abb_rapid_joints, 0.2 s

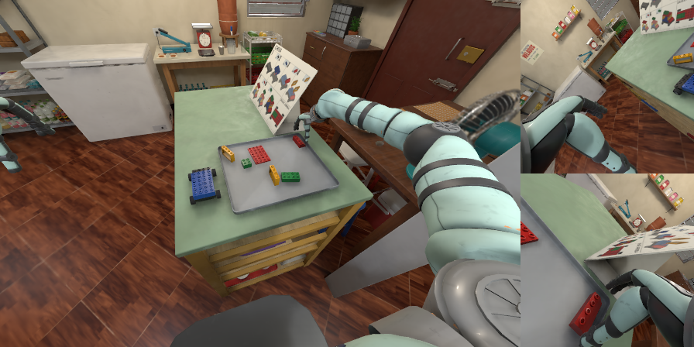R joints 78 63 -74 60 101 -52 25, 678 -379 56, 0 0 -100, 100 9 0, 75, tips 13 -4 105, 17 83 105, 3 83 105. L joints 76 84 -33 118 117 -110 87, 475 279 278, 0 0 -100, -100 0 0, 81, tips 13 10 103, 18 -89 104, 3 -89 105. Torso joints 238. Base. Head -17 41. Camera 143 -24 482, 63 -22 -74, -28 -96 4
T_ROB_R: MoveAbsJ [78.3,63.0,-74.0,59.9,101.2,-52.3,25.0], vmax, fine, tool0;
T_ROB_R: g_MoveTo 75.1;
T_ROB_R: Set_thumb [12.7,-4.3,104.6];
T_ROB_R: Set_index [17.3,83.4,105.4];
T_ROB_R: Set_middle [3.5,83.5,105.2];
T_ROB_L: MoveAbsJ [75.6,84.3,-33.3,117.7,116.7,-109.7,87.0], vmax, fine, tool0;
T_ROB_L: g_MoveTo 80.6;
T_ROB_L: Set_thumb [12.7,10.3,103.3];
T_ROB_L: Set_index [17.8,-89.0,104.3];
T_ROB_L: Set_middle [3.4,-89.5,105.3];
Set_torso [238.4];
Set_base [0.0,0.0,0.0];
Set_head [-16.6,40.7];

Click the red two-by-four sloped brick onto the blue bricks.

T_ROB_R: MoveAbsJ [76.6,62.0,-74.0,59.2,99.8,-50.1,24.5], vmax, fine, tool0;
T_ROB_R: Set_thumb [12.4,-4.4,104.5];
T_ROB_R: Set_middle [3.4,83.3,105.2];
